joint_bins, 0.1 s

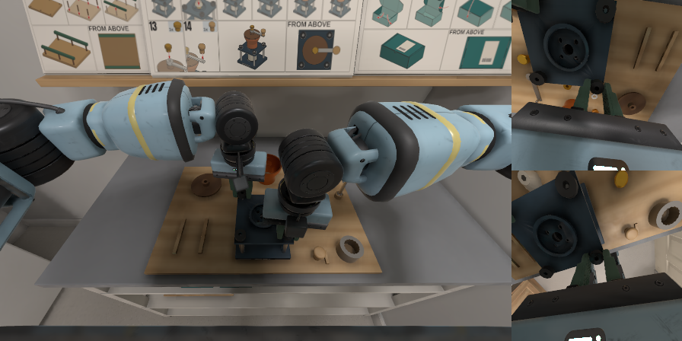R joints 121 27 -97 124 95 -84 -77, 355 -70 975, 0 0 -100, -12 -99 0, 24. L joints 117 19 -92 99 94 -88 73, 460 34 982, 0 0 -100, 12 99 0, 23. Torso joints 439. Base. Head 0 46. Camera 177 0 1352, 70 0 -72, 0 -100 0

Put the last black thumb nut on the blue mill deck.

128 128 128 128 128 128 128 1 128 128 128 128 127 128 128 1 128 128 128 128 128 128
